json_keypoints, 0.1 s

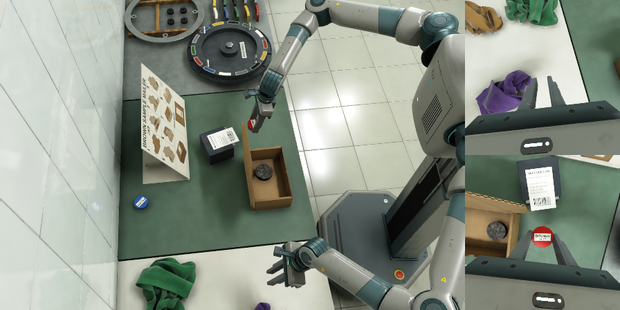R 654 -203 944, 21 3 -98, 15 -99 0, 54. L 602 436 966, 41 1 -91, 3 -100 0, 26. Base. Camera 716 864 2399, 1 -53 -85, -100 -2 0
{"right": {"points": [629.1, -206.8, 1061.2, 648.8, -166.5, 943.8, 659.7, -240.2, 944.0]}, "left": {"points": [552.8, 434.7, 1075.6, 602.7, 412.8, 966.2, 601.2, 459.2, 966.1]}, "base": [0.0, 0.0, 0.000]}

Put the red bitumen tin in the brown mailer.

{"right": {"points": [600.7, -128.9, 1062.3, 620.5, -93.1, 945.0, 630.1, -157.2, 944.9]}, "left": {"points": [553.0, 435.0, 1075.4, 602.9, 413.0, 966.0, 601.4, 459.5, 965.8]}, "base": [0.1, 0.0, 0.000]}
